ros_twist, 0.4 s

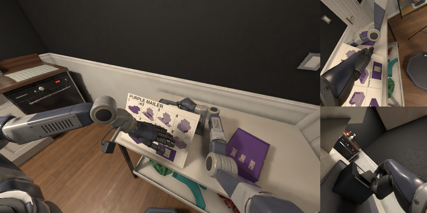R 720 -98 104, 53 51 -68, 26 66 71, 0, tips 19 39 104, 19 52 106, 6 45 63, -10 43 56, -22 42 51. L 343 63 198, 0 0 -100, -12 99 0, 30, tips 55 -104 74, 27 -144 97, 4 -153 102, -17 -145 97, -40 -123 85. Base. Head 3 40. Camera 119 4 615, 76 4 -65, 5 -100 0

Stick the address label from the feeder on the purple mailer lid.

right_twist: {linear: {x: 0.024, y: 0.047, z: 0.117}, angular: {x: 0.00, y: 0.00, z: 0.00}}
right_gripper: {position: 0.000}
right_thumb: {thumb_x: 0.000, thumb_y: 0.002, thumb_z: 0.002}
right_index: {index_x: -0.001, index_y: -0.002, index_z: 0.004}
right_middle: {middle_x: 0.000, middle_y: 0.000, middle_z: 0.000}
right_ring: {ring_x: 0.000, ring_y: 0.000, ring_z: 0.000}
right_little: {little_x: 0.000, little_y: 0.000, little_z: 0.000}
left_twist: {linear: {x: 0.000, y: 0.000, z: 0.000}, angular: {x: 0.00, y: 0.00, z: 0.00}}
left_gripper: {position: 0.030}
left_thumb: {thumb_x: 0.000, thumb_y: 0.000, thumb_z: 0.000}
left_index: {index_x: 0.000, index_y: 0.000, index_z: 0.000}
left_middle: {middle_x: 0.000, middle_y: 0.000, middle_z: 0.000}
left_ring: {ring_x: 0.000, ring_y: 0.000, ring_z: 0.000}
left_little: {little_x: 0.000, little_y: 0.000, little_z: 0.000}
cmd_vel: {linear: {x: 0.000, y: 0.000}, angular: {z: 0.000}}
head: {pan: 0.00, tilt: 0.00}
